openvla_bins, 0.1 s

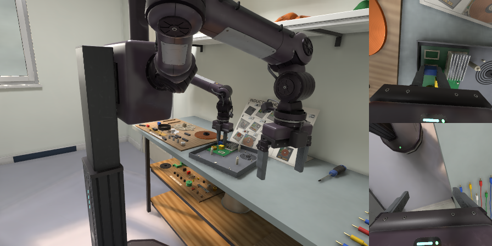R 242 118 535, -2 96 27, 94 -7 33, 110. L 210 109 1213, -2 96 27, 71 21 -67, 29. Base. Camera 466, 2 -96 -27

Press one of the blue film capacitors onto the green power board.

128 128 128 128 128 128 255 128 131 129 128 128 128 2 128 128 128
